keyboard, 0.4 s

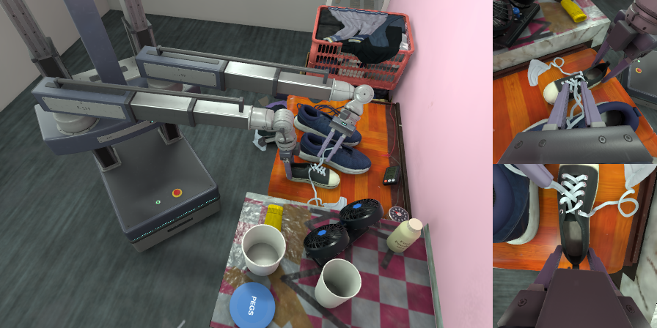R 157 880 642, 20 98 -5, -25 0 -97, 49. L 268 814 652, -47 70 -53, -81 -11 58, 22. Camera 912, -1 80 61, 100 1 0

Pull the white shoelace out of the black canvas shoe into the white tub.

R> x8 L> a5 f2 s6 i2 e1
